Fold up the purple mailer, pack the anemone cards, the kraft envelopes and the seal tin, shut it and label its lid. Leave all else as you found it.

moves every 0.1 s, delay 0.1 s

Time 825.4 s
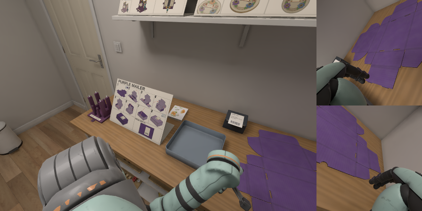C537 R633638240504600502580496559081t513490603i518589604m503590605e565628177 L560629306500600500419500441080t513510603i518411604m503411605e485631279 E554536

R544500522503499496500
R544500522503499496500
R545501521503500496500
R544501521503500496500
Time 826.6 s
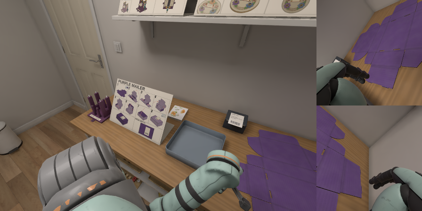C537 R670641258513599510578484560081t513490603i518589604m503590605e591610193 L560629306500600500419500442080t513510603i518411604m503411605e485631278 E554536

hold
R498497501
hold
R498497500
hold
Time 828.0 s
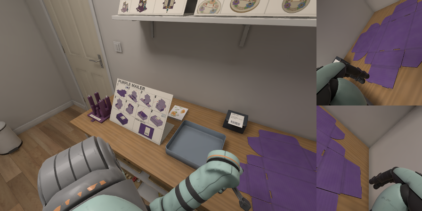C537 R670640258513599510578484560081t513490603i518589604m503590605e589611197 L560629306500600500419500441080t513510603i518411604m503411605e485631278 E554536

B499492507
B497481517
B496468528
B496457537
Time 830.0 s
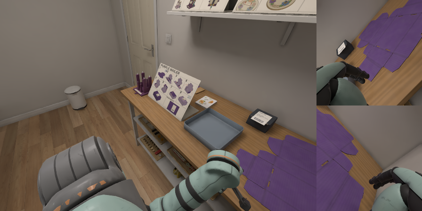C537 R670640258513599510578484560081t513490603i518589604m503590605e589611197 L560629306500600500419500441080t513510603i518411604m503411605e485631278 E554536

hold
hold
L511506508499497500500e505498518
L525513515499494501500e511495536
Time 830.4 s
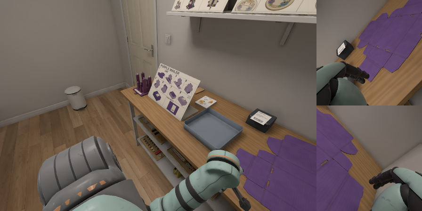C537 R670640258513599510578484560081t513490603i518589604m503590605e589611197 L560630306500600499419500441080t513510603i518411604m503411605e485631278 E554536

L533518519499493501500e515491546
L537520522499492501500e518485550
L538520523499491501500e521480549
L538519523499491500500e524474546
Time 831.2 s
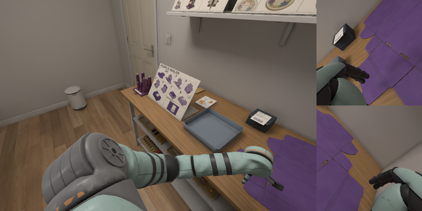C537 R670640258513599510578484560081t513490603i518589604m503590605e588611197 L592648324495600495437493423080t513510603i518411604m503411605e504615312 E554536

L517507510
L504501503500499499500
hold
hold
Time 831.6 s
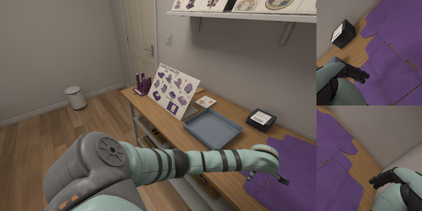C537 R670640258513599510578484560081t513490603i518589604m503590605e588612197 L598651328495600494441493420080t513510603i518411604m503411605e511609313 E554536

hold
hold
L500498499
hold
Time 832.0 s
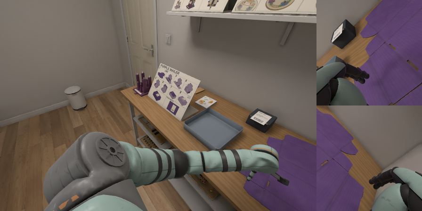C537 R670640258513599510578484560081t513490603i518589604m503590605e588612197 L598651328496600494441493420080t513510603i518411604m503411605e511610313 E554536

hold
L498498500
hold
hold
E493500
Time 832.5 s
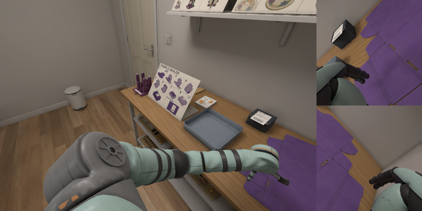C537 R670640258513599510578484560081t513490603i518589604m503590605e588612197 L598651328496600494441493420080t513510603i518411604m503411605e511610313 E554536

E471502
E438505
E405508
E379510
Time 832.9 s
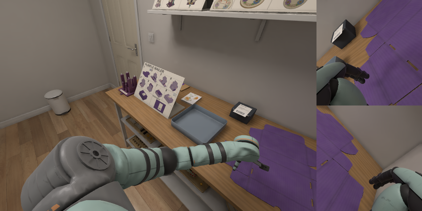C538 R663640285511599512568484572081t513490603i518589604m503590605e592611211 L581651342497600494454493412080t513510603i518411604m503411605e498609314 E545536

E367512
E369511
E386510
E416507
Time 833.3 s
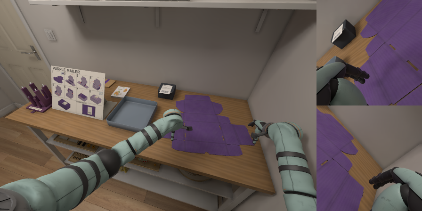C541 R607639363503599516519484597081t513490603i518589604m503590605e586610263 L508649368500600493508493401080t513510603i518411604m503411605e452608300 E513539

hold
hold
hold
hold
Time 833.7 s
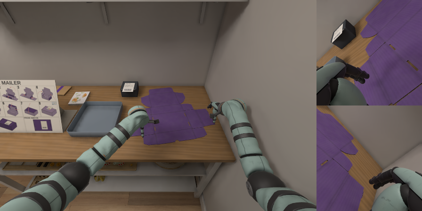C542 R575638384500599516497484599081t513490603i518589604m503590605e576609281 L476649367502600493530493405080t513510603i518411604m503411605e437608287 E500540

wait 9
L500498499
Re500503502 L500497499e500503502
R500497499 Le500506502
Re500508503 Le500509503
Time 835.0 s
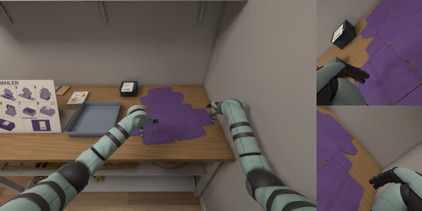C542 R574637384500599516497484599081t513490603i518589604m503590605e576609281 L476648367502600493530493405080t513510603i518411604m503411605e437607287 E500540

Re500510504 Le500510503
Re500512504 L499498499e500513503
R499496499e501514505 Le501515504
Re501515506 Le501516505
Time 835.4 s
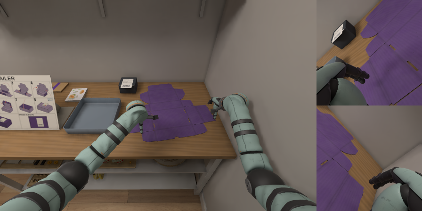C543 R574631382500599516497484599081t513490603i518589604m503590605e576608280 L476642365502600493530493405080t513510603i518411604m503411605e437606286 E500540

Re500516507 Le502518505
Re500517507 L500497499e503519506
Re500518508 Le504520506
Re500518509 Le505520507
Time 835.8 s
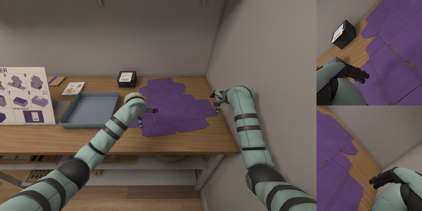C544 R574622379500599516497484599081t513490603i518589604m503590605e577607280 L476633362502600493530493405080t513510603i518411604m503411605e437606285 E500540

Re500518510 Le505520507
Re500518510 Le506520508
Re500518511 Le507521508
Re499518512 Le509521508
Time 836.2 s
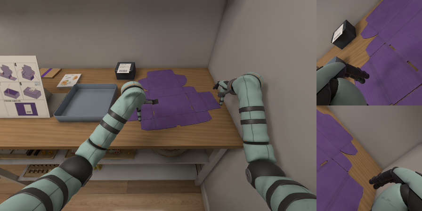C546 R574612374500599516497484599081t513490603i518589604m503590605e577605279 L476623357502600493530493405080t513510603i518411604m503411605e439605283 E500540

Re499517513 Le510521508
Re499517513 Le511520509
Re498517514 Le512520509
Re498517514 Le514520509
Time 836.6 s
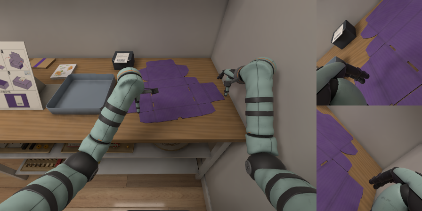C549 R574601369500599516497484599081t513490603i518589604m503590605e576602279 L476612352502600493530493405080t513510603i518411604m503411605e444604281 E500540

Re498516515 Le515520509
R499498499e498514514 L499499499e515518508
R500499499e498512512 L499499499e513514507
Re499509510 Le511511506
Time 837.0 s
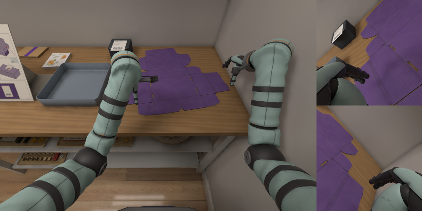C551 R574590363500599516497484599081t513490603i518589604m503590605e575599279 L476601346503600493530493405080t513510603i518411604m503411605e451602278 E500540

R499499498e499507508 L500499498e509509505
Re499506507 Le507507504
hold
L500500499e501503503
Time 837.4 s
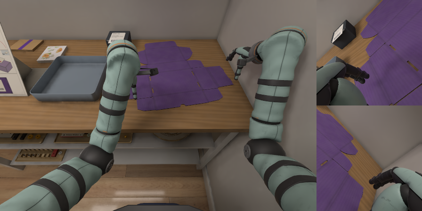C553 R574585360500599516497484599081t513490603i518589604m503590605e575597280 L476596343502600493530493405080t513510603i518411604m503411605e456601277 E500540

hold
hold
hold
hold
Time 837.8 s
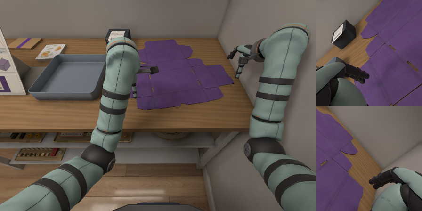C553 R574584360500599516497484599081t513490603i518589604m503590605e574597280 L476595343502600493530493405080t513510603i518411604m503411605e457601277 E500540

R496507511497500500500 L495503513
R493515524495500500500 L491508529
R491520533493500499500 L487511541e459477525
R490523537492500499500 L485512546e462471525
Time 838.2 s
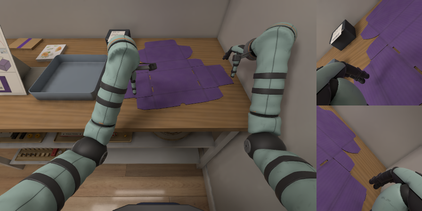C553 R572589367500599511497489599081t513490603i518589604m503590605e574595282 L474598352502600493530493405080t513510603i518411604m503411605e451598281 E500540

R489523539492500500500 L485512545501499499500e473470522
R490523538492500500500 L487511539
R492522533494500500500 L490511525
R493519525496500500500 L494512511
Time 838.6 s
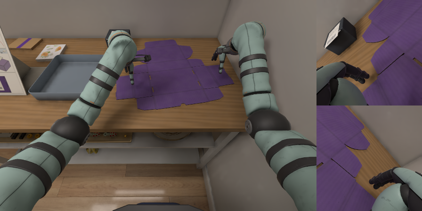C553 R568600384500600496497504600081t513490603i518589604m503590605e572581291 L469603370502600492531492405080t513510603i518411604m503410605e440586291 E500540

R496515513498500499500 L498511502
R499511503 L499509499
R500510499 L500506498
R499510499
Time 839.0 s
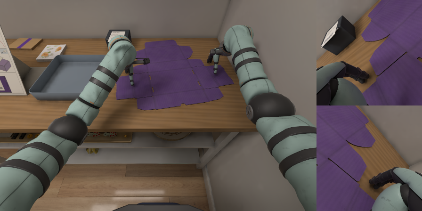C553 R567606390501600493497507600081t513490603i518589604m503590605e569570297 L468607372502600494531494405080t513510603i518411604m503410605e439586291 E500540

hold
hold
R499505499
Lm500502502
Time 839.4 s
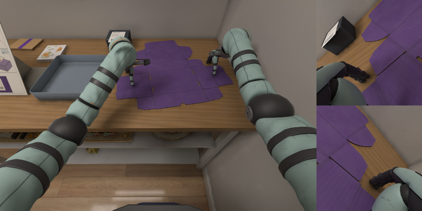C552 R567608391501600495497505600081t513490603i518589604m503588605e569571297 L468608373502600495531495405080t513510603i518411604m503409604e439587292 E500540

Rm501502501
R497504495 L502503497m500503502
R495503491m501503501 L504502494
R494502489m502501501 L505501492
R494501489 L505500490m502507502
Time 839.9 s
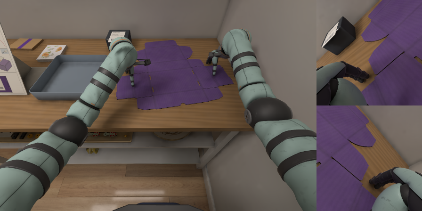C553 R567608390501600495497505600081t513490603i518589604m502591605e569574296 L469607372502600495531495405080t513510603i518411604m502407605e439587291 E500540

R495500488m503495502 L503500486m502508502
R496499486m503493502 L501500482m502509502
R496500481498500501500m502492502 L498500476498501500500m501508501
R496500475m501493501 L495501471m500508501
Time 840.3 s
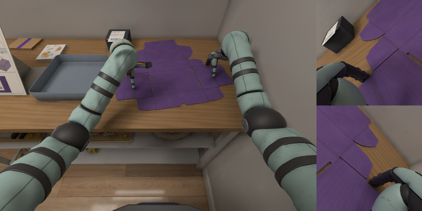C553 R564607384501600495497505600081t513490603i518589604m504594605e569581292 L470607365502600495531495405080t513510603i518411604m504408605e439591288 E500540

R496501470498501500500m500493501 L494501469499501499500e495520484
R496501468 L494501467498502499500m499505501e496519483
R495501467498501500500m499494501 L493501467e496517484
R495501467 L493501468498501500500m498503500e492515485
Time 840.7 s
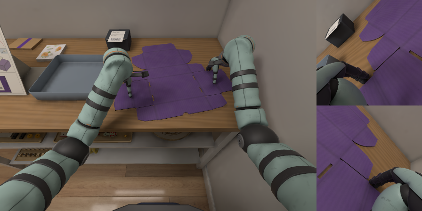C553 R563607374500600495498505600081t513489603i518589604m505591605e569592285 L468607355502600495529495404080t513510603i518411604m505412606e437601280 E500540

R495501467498501500500m499495500 L493501468e495515484
R495501467498502500500e498517484 L493501468498501500500e496514483
R495501467e504515484 L493500469498502500500m499502501e495512484
R495500467497501500500m499498501e506513485 L493500470m499502501e494511485
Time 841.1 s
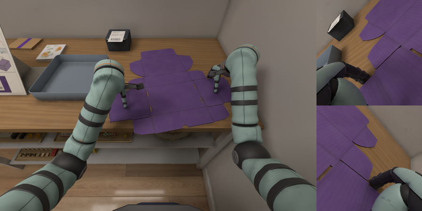C553 R561607359500600495500505600081t513489603i518589604m504588605e567603277 L465607339502600495527494404080t513511603i518411604m503412605e435608273 E500540

R495500468498502500500e506513485 L491501472499501500500m499501501e494510485
R495501469e500513485 L489501475e497511485
R493501470498501500500m500498501e499511486 L486500480498501500500m500502501e500510485
R492500473e502508488 L484500483498502500500
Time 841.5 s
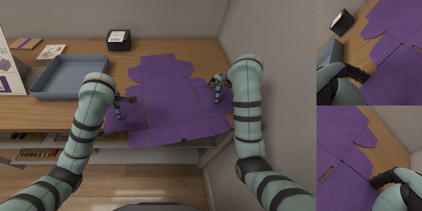C553 R558607346500600495502505600081t513489603i518590604m503589605e569609269 L461607328502600495525495403080t513511603i518411604m503410605e432613266 E500540

R490500476498501501500e505506490 L483501486498502500500
R489501478e504506491 L481501489499502501500
R487501481498501500500e497505493 L480501492499502501500m499503500
R485501483498502500500m501496500e496504495 L479501493
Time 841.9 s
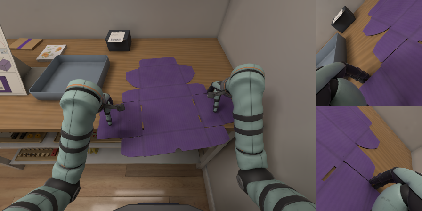C553 R554607335500600495503505600081t513489603i518590604m503590605e570613264 L454607322501600495521494402080t513511603i518411604m504410606e429616260 E500540

R484501484498502500500e499503496 L479501494499501499500
R484501485498502500500m502496501e501502497 L481501495499502500500
R483500487m502496501e501500499 L488500496m498501501
R482500488499501501500i501499500e501500500
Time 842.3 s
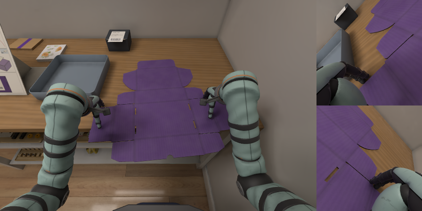C553 R548607329500600494507506600081t513489603i517590604m503590605e570614262 L446607320501600495518494402080t513511603i518411604m504412605e422616257 E500540

R482501488499502501500i501499501e499500500 Lm498500501
R484500490e493501501 L499500500
R490494496e494497506 L498495502m499500500e496495507
R497488502e501492512 L497488505e482486515
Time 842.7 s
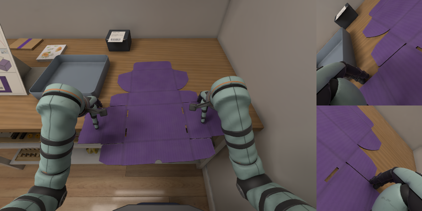C553 R541607324499600494509506599081t513489603i518589604m504589605e569614262 L445607319501600494518494402080t513511603i518411604m503412606e421616257 E500540

R501482503499500500500m499501500e514484519 L497481504m501499500e461472520
R503479501i500502499m499503500e535474524 L498479501m501499500e456466519
R502485499e532477518 L499485499
L500492498
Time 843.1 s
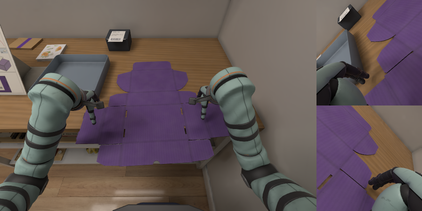C553 R540601325500600493509507599081t513489603i518587605m504588606e576608269 L444601321500600494518494402080t513511603i518411604m503411606e408606264 E500540

hold
R500498499
hold
hold
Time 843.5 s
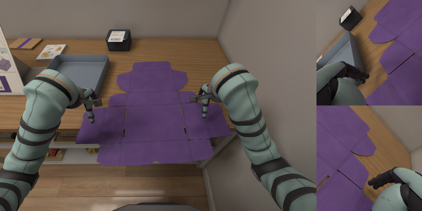C553 R541600325499600493509507599081t513489603i518585605m504589606e580605271 L443600321501600493518493402080t513511603i518411604m503411606e405603265 E500540

hold
R501498498 L501498498
R501497497
hold
hold
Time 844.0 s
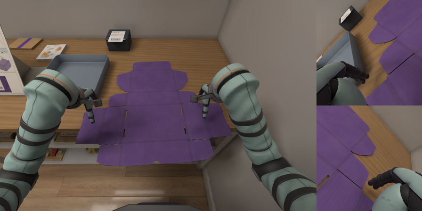C553 R541600325499600493509507599081t513489603i518585605m504589606e580605271 L444600320501600493518493402080t513511603i518411604m503411606e405603265 E500540

L501498499
hold
B496500500
B483501501
B468503502
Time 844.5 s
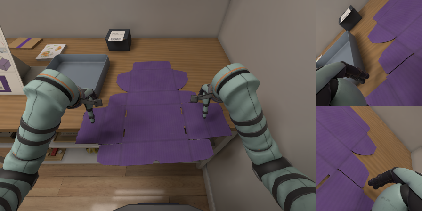C553 R541600324499600492509508599081t513489603i518585605m504589606e581605270 L444600320501600493518493402080t513511603i518411604m503411606e405603264 E500540

B457505503
B454505503
B459504502
L501500503 B472503502
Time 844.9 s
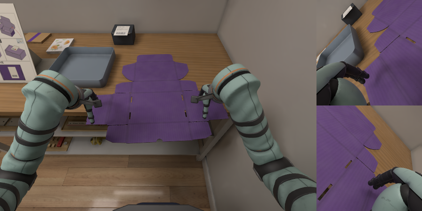C553 R541599325499600494509506599081t513489603i518585605m504589606e581605271 L444599320501600494518494402080t513511603i518411604m503411606e404603266 E500540

B488501501
R501503506
hold
hold
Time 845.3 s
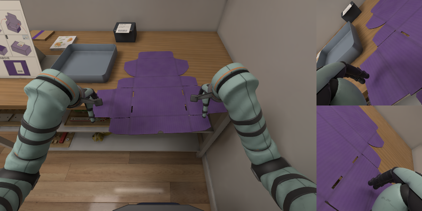C553 R541600326499600493509507599081t513489603i518585605m504589606e580605271 L444600321501600493518493402080t513511603i518411604m503411606e406603266 E500540

hold
hold
hold
hold
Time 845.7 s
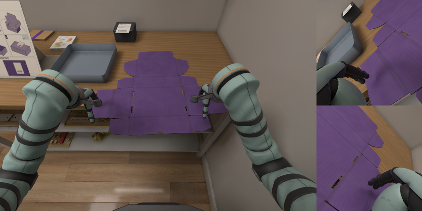C553 R541599325499600493509507599081t513489603i518585605m504589606e581605271 L444599320501600494518494402080t513511603i518411604m503411606e405603265 E500540

hold
hold
R502497505501500502500t500503501i500499500m500497500e496502500 L514497500504504505500e506498507
R504496513501500505500t500505501i500497500m500495499e498500501 L527496503507508510500e508494515
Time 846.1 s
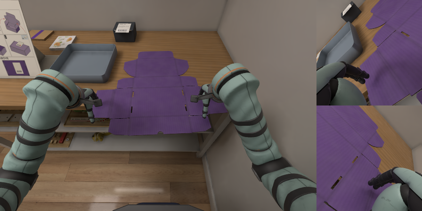C553 R541600325499600493509507599081t513489603i518585606m504589606e581605270 L444599321500600494518494402080t513511603i518411604m503411606e405603265 E500540

R505497516501500506500e505496503 L532496504508510512500e508489519
R505497516502500506500t500505501i500501499m500496500e510493503 L533496504509510512500e506485520
R504496516502500506500t500506500i500503498m500494500e507494503 L532496504509510511500e505482521
R504495516502500506500 L531496503509510511500e510485520
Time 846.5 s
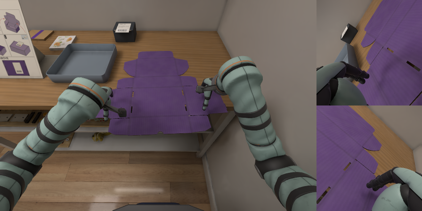C553 R542599333490599495508506599073t513495605i518579607m504583605e582603271 L457599323482598508503509400080t513511603i518411604m503411606e407598273 E500540

R504496516501500506500t500504500i500508498m500495500 L531497503508509511500e517491518
R504497515501500506500t500504500m500495500 L531497503508509511500
R504497515502500506500t500505500m500495500 L531497503509510512500
R504497516502500506500m500495500 L531497503509510512500e519492514
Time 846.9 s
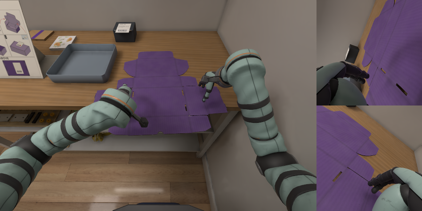C553 R544598340481598496508506600067t513501605i518586605m504577605e583602273 L470598326467591524486521403080t513511603i518411604m503411606e414593281 E500540

R504497516502500506500t500504500m500495500 L531497504508510511500
R503497516502500506500t500504500m500495500 L531498504508510511500
R503497515502500506500t500504500m500495500 L530498503508510511500
R504497515502500506500t500504500m500495500 L529497503509510511500
